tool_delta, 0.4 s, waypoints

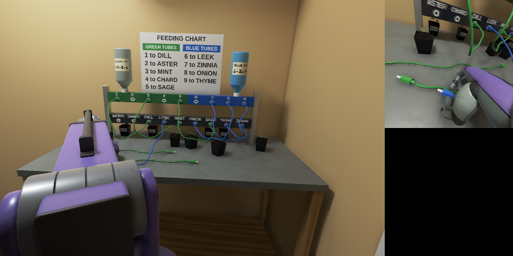R -386 404 832, -34 93 10, 56 12 82, 4, tips 17 31 104, 18 65 105, 7 36 87, -8 31 78, -18 33 70. Base. Camera 402, 1 28 96, 100 -3 0

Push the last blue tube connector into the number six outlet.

R500500500500500500496t500505500i500495499m500500500r500500500l500500500 B500500500
